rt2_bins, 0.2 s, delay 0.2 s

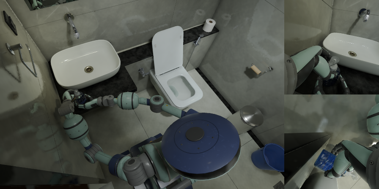R 656 352 49, 89 43 -13, -44 90 -2, 63, tips 15 9 124, 21 86 125, 4 87 126, -13 87 122. L 663 360 115, 32 -57 -75, -87 -49 0, 27, tips 16 -25 124, 25 -65 126, 6 -69 124, -10 -43 56. Camera 17 265 1094, 40 -27 -87, -46 -88 6

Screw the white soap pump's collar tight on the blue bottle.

0 128 128 128 128 128 128 127 128 128 128 128 128 128 128 128 128 128 128 128 128 128 128 128 128 128 135 128 136 128 127 120 128 128 121 129 128 130 132
